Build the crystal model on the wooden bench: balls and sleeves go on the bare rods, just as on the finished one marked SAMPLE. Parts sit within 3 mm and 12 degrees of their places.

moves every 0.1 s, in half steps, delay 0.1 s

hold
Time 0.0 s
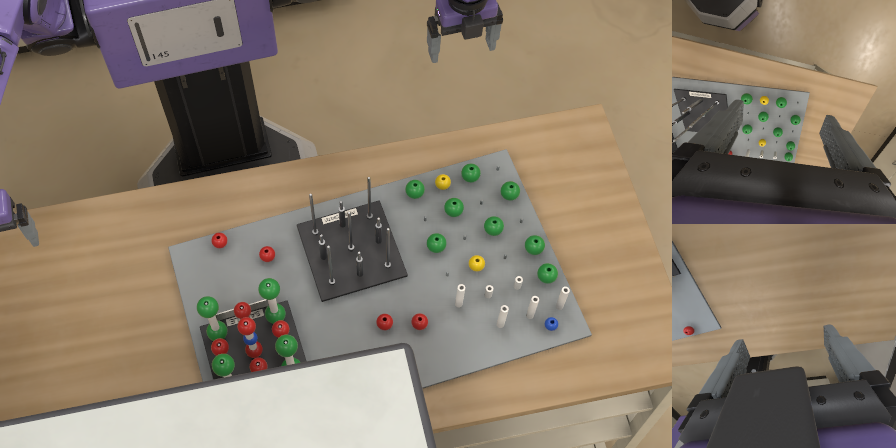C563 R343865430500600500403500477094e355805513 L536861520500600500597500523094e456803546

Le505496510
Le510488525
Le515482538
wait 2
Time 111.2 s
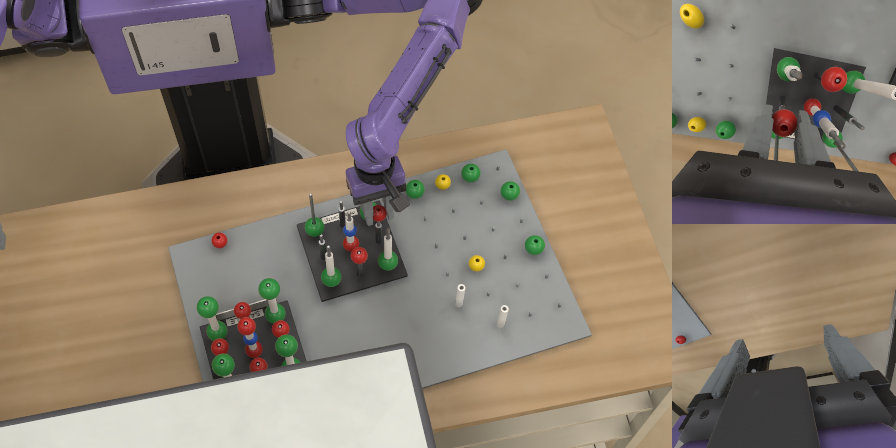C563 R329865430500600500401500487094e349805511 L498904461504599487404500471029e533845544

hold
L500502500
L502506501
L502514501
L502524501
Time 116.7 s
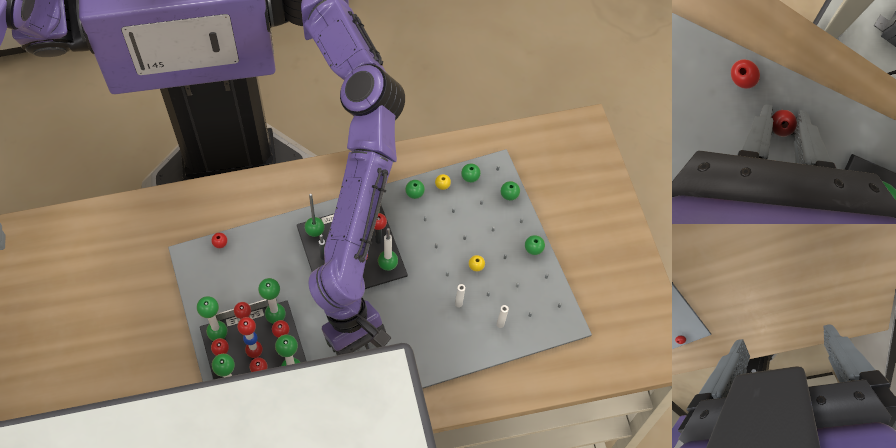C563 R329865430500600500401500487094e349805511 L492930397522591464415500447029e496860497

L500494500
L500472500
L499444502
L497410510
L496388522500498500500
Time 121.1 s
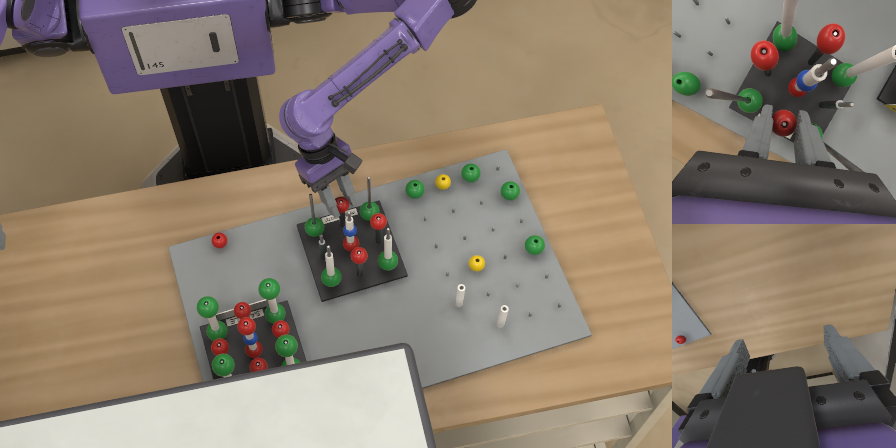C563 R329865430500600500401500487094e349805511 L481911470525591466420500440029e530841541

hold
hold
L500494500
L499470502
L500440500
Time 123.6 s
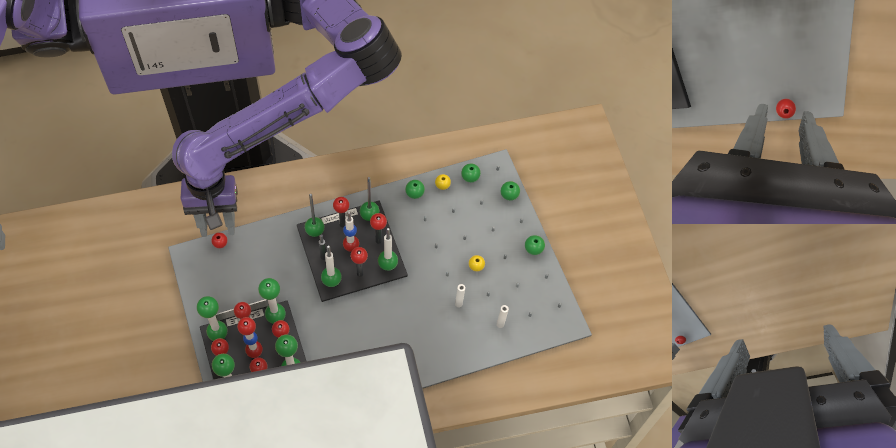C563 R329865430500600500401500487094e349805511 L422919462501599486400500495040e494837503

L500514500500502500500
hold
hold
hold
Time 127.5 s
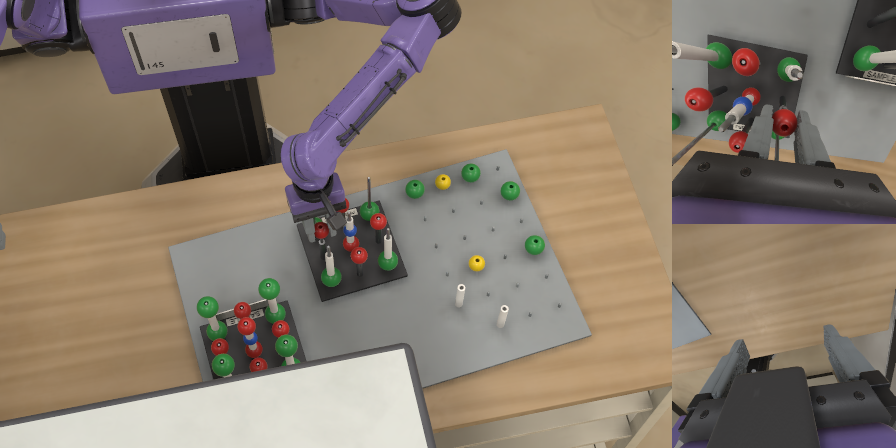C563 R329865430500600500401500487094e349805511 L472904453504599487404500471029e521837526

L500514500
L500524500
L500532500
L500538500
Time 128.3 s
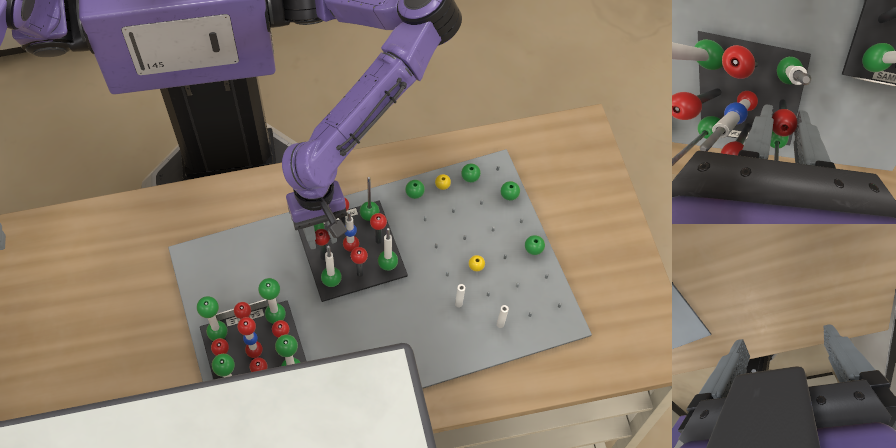C563 R329865430500600500401500487094e349805511 L472911453504599487404500471029e521839525

hold
L499500502500500500511
hold
hold
hold
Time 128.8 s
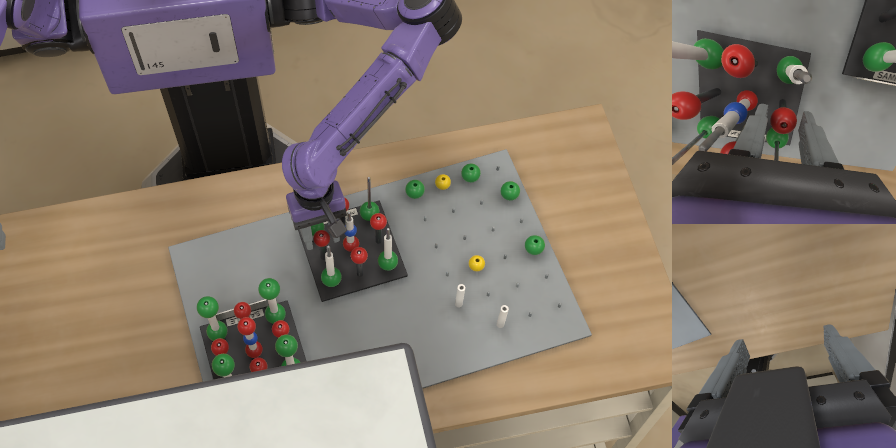C563 R329865430500600500401500487094e349805511 L472911453504599487404500471040e521839525

L500496500
L500472500
L500444500
L500408500
L507386498498498499500
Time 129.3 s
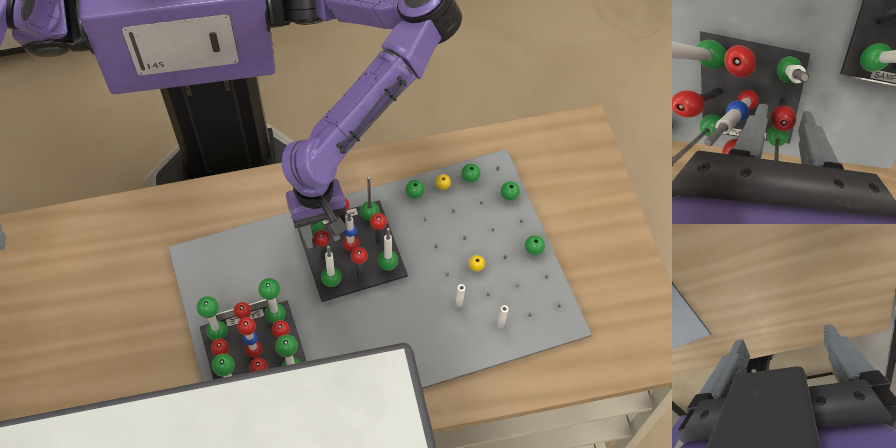C563 R329865430500600500401500487094e349805511 L472908453504599487404500471040e521838525

L535388486497492498500
L570406472492484497485
L602438458488476496500
L623462451485470494500
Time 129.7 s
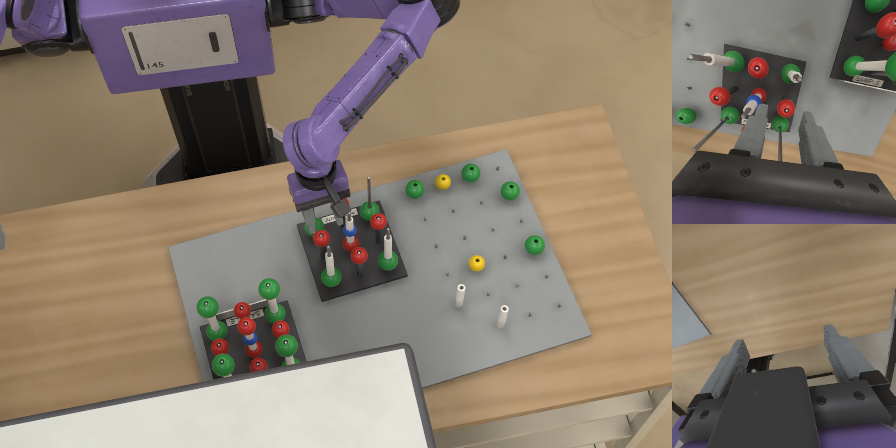C563 R329865430500600500401500487094e349805511 L476892452505599485405500468031e520833529

L632482448484468491500
L636492446484468491500
L636502446485468489500
L636510446485468489500
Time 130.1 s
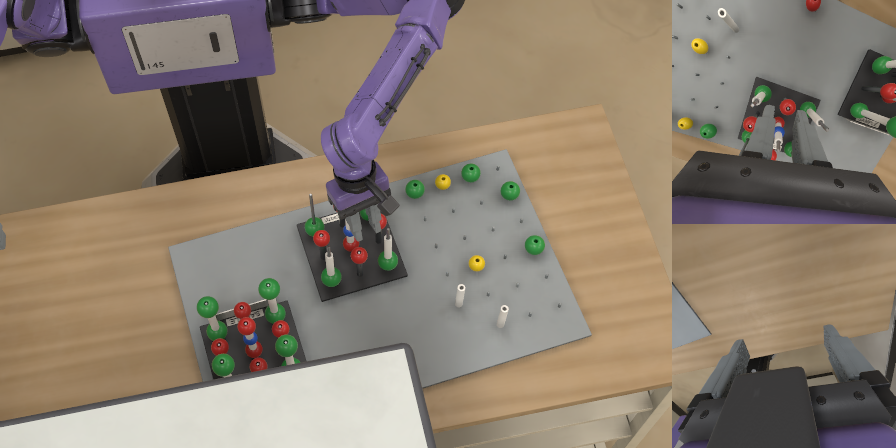C563 R330865430500600500401500487094e349805511 L495887444511597479412500453025e523834532

L636520446484468488500
L635528448484468488500
L631540450485470487500
L623552451487472488500
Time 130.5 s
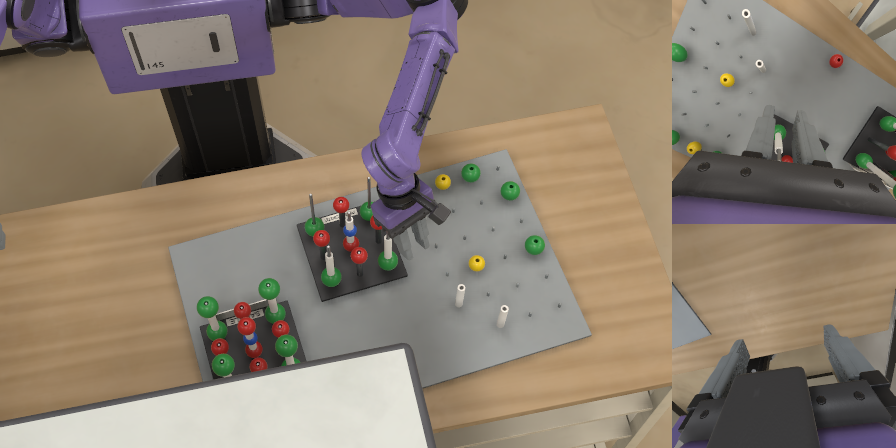C563 R329865430500600500401500487094e349805511 L516889435520594474421500439025e524837531

L602576458488476489500
L581594467491480491500
L551598481
L527588490
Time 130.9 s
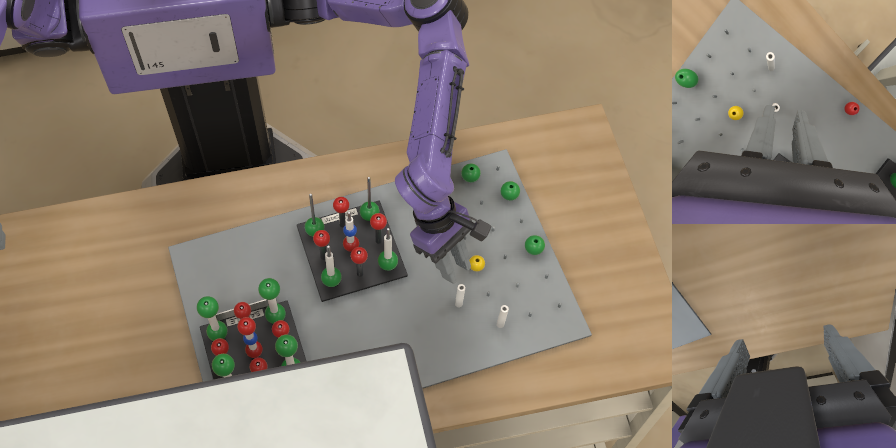C563 R329865430500600500401500487094e349805511 L533899428529592472430500429025e524842527

L508560496
L500534500
hold
hold
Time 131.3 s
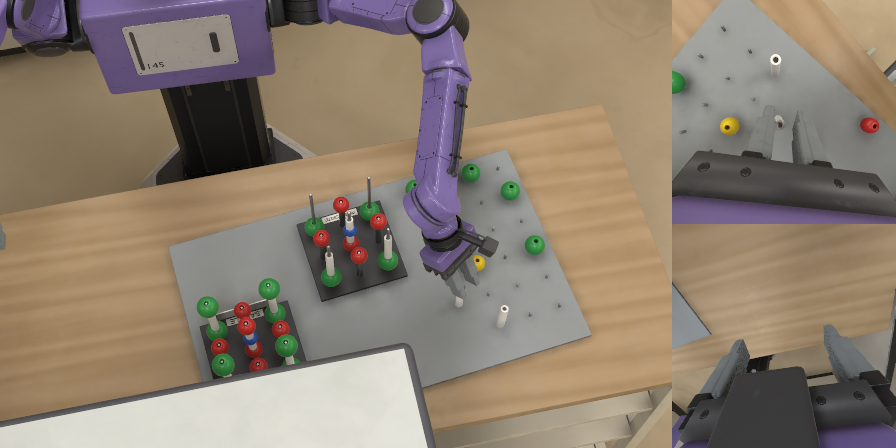C563 R330865430500600500401500487094e349805511 L536910427531591471432500427025e525846525

hold
L500500500
L500500500
L502504501
L502510504
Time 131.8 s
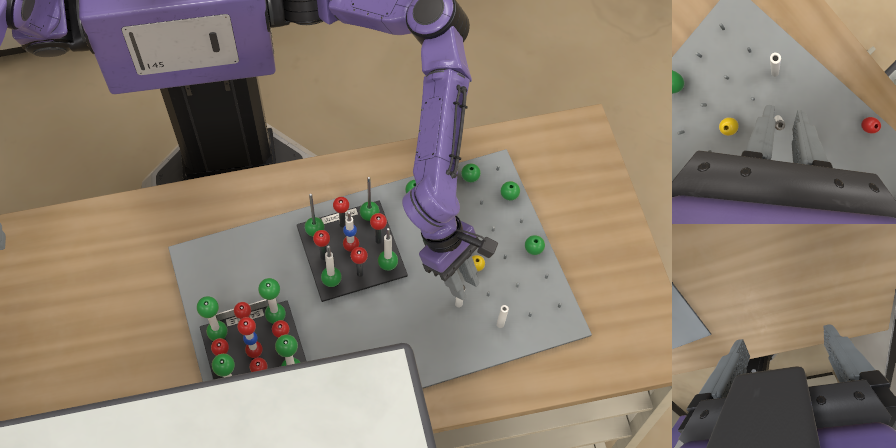C563 R329865430500600500401500487094e349805511 L536910427531591471432500427025e525846526

L504530505
L502548504
L502556501
L500552500
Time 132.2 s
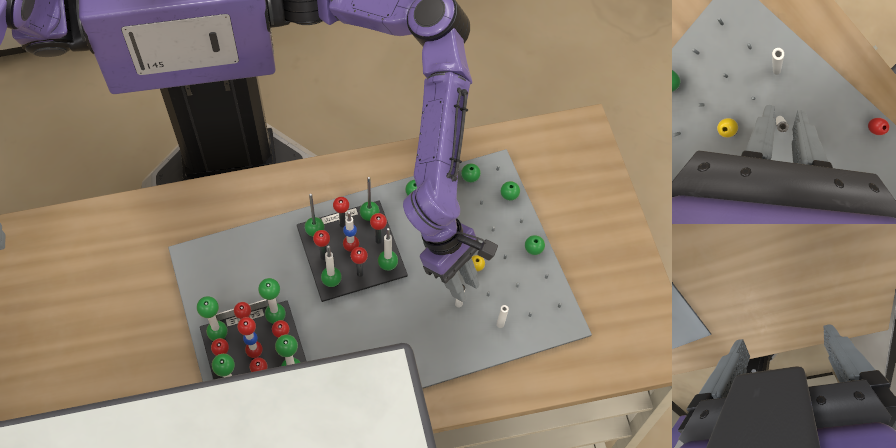C563 R329865430500600500401500487094e349805511 L536915428531591471432500427025e526848526

L500536500
hold
hold
hold
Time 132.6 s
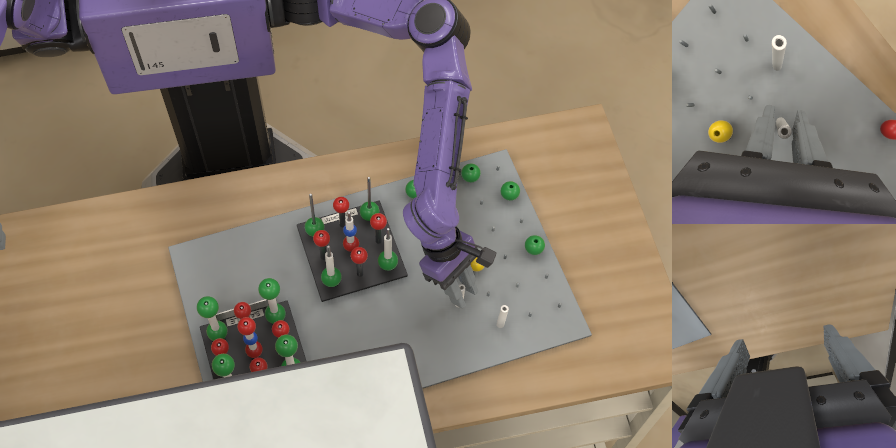C563 R329865430500600500401500487094e349805511 L536921428531591471432500427025e526850525

hold
L500500500500500500482
hold
hold
hold
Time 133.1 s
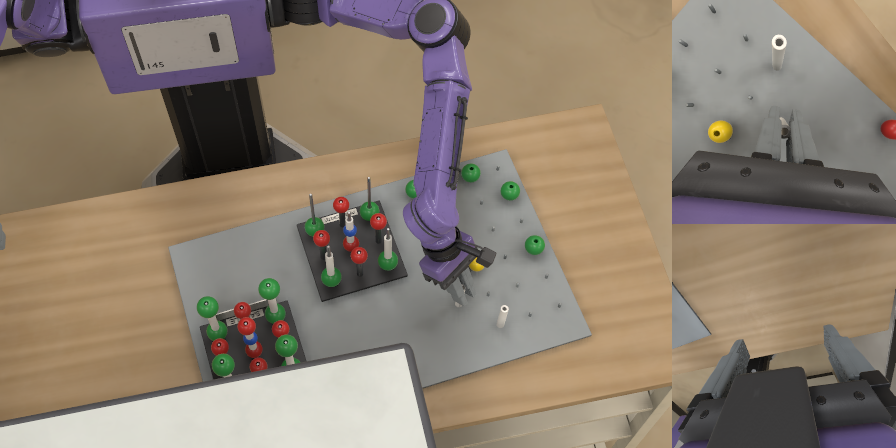C563 R329865430500600500401500487094e349805511 L536921428531591471432500427013e526850525

L500484500
L500456500
L492420507
L482390521500496500500
L466378540500494500500
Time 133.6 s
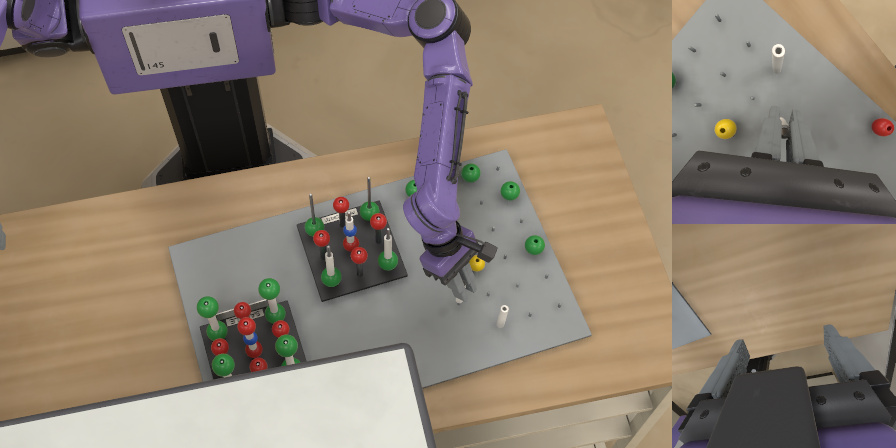C563 R330865430500600500401500487094e349805511 L536914428531591471432500427013e526848526

L450378558500490500500
L436390574500488500500
L425402586501486498500
L416414595503484500500
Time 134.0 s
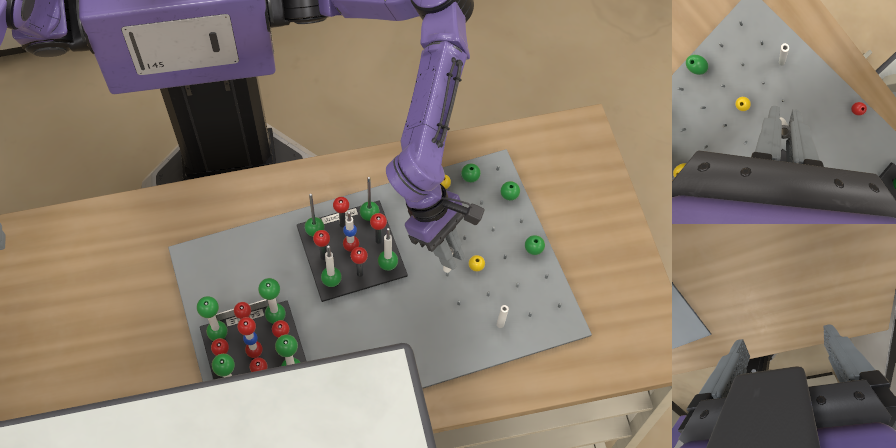C563 R329865430500600500401500487094e349805511 L529895437532590472435499424013e527841533

L412424599503482500500
L409434604502482501500
L406442607502482501500
L404452611502482501500
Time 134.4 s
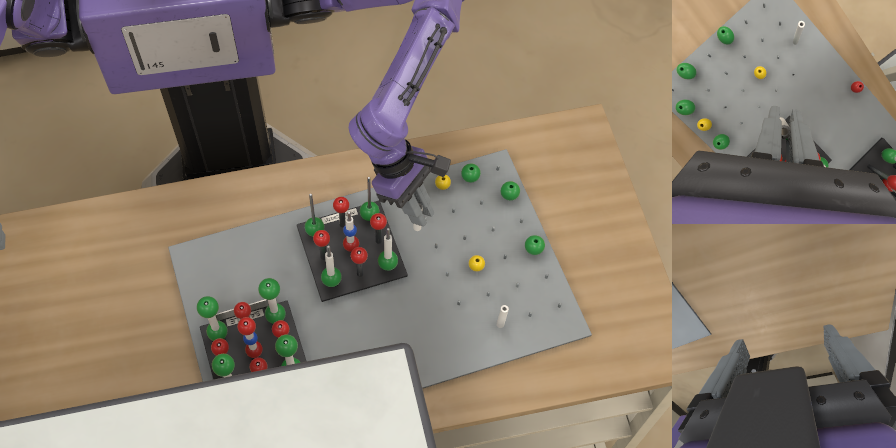C563 R329865430500600500401500487094e349805511 L515883452535590474442499418013e528836542

L403462612503480500500e504488532
L410480603504482501500e505498521
L427500583503486500500e506506509
L450512558502490501500
